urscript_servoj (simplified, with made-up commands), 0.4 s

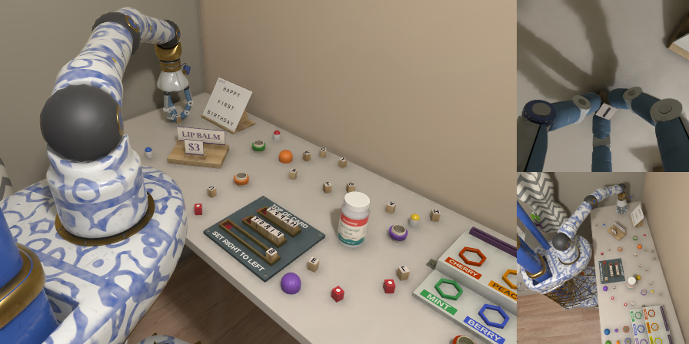R joints -35 81 -35 36 37 70 129, 647 268 754, 0 -1 -100, -43 -90 1, 12, tips 0 -11 145, 14 7 147, -14 6 146. Torso joints 506. Base. Camera -340 -463 1361, 75 34 -56, 42 -91 0
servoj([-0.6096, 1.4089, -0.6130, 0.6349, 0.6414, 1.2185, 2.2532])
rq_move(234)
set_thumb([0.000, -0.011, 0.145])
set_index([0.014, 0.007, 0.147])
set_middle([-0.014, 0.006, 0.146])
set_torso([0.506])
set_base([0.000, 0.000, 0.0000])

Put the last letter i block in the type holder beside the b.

servoj([-0.6219, 1.3537, -0.6154, 0.6845, 0.6324, 1.2306, 2.2401])
rq_move(255)
set_thumb([0.000, -0.009, 0.144])
set_index([0.006, 0.004, 0.143])
set_middle([-0.005, 0.004, 0.143])
